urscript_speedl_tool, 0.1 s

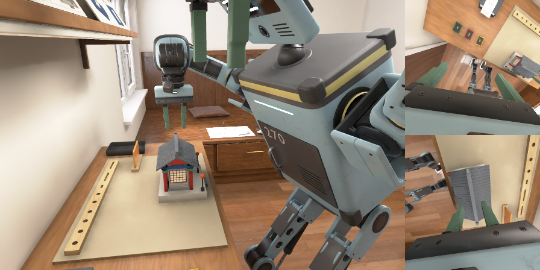R -89 244 785, 0 100 1, -98 0 -18, 40. L 17 18 376, 0 100 0, -37 0 93, 110. Base. Camera 478, -1 34 94, 100 2 0

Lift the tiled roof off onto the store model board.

speedl(in_tool([0.000, 0.000, 0.039, -0.03, 0.02, 0.14]), a=5) # right
rq_move(162) # right
speedl(in_tool([0.000, 0.000, 0.000, 0.00, 0.00, 0.00]), a=5) # left
rq_move(0) # left
set_base([0.000, 0.000, 0.00])
